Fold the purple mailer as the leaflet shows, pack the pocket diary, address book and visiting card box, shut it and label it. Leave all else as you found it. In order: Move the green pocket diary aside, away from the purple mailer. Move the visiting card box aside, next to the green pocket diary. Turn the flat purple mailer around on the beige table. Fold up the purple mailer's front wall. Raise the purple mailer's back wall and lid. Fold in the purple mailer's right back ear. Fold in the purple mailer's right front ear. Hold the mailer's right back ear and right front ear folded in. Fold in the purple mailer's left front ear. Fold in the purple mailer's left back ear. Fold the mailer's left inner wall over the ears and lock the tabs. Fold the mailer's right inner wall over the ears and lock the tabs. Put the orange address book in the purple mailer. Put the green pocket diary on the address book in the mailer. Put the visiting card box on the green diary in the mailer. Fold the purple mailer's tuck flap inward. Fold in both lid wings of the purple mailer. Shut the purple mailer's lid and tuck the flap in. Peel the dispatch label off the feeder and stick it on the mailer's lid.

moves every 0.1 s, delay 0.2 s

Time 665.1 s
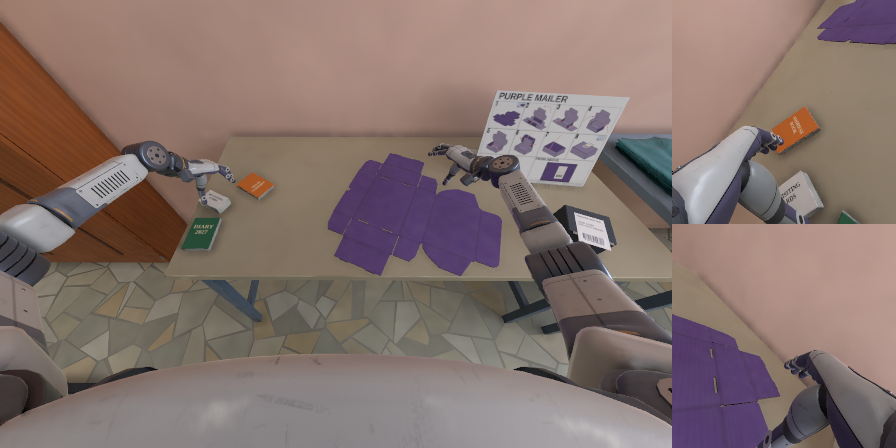C554 R590635416479587545463451579096t515488623i521606624m504606625r487607622l472604602e597594298 L401633386499600500449500414096t515512623i521394624m504394625r487393622l472396602e371570287 E500554

R501500500500501499500 L532500493500501499500
L532500493501501499500
R500500500 L532500493501502499500
L531501493501502499500
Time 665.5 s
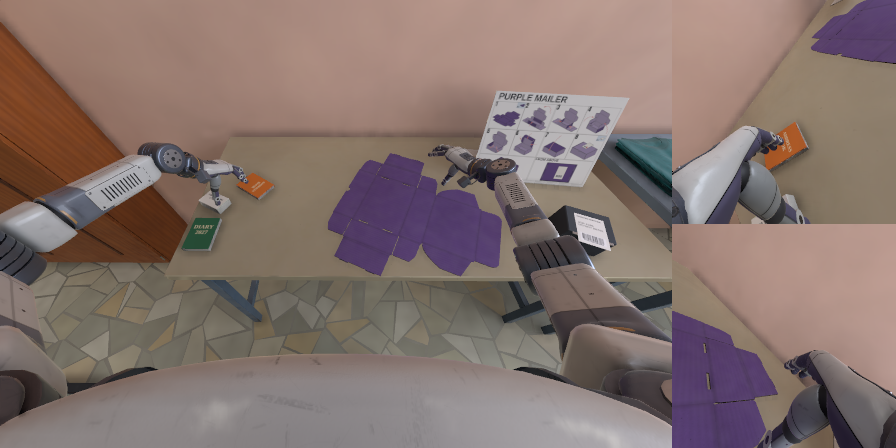C554 R590637418480587546464450579096t515488623i521606624m504606625r487607622l472604602e596594299 L413632383500600501448501415096t515512623i521394624m504394625r487393622l472396602e372570288 E500554

L531501493501503499500
L531501492501503499500
L532501492501503498500e503501504
L531501492502503498500e504501505
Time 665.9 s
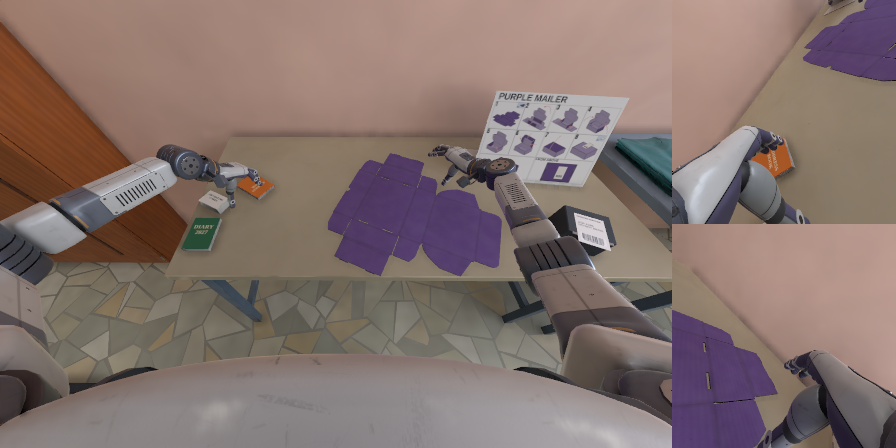C554 R590637418481587546464450579096t515488623i521606624m504606625r487607622l472604602e596594299 L425632381501600502445503416096t515512623i521394624m504394625r487393622l472396602e373571289 E500554

L531501492502503498500
L531501492502503498500
L531502492502503498500
L531502492502504498500
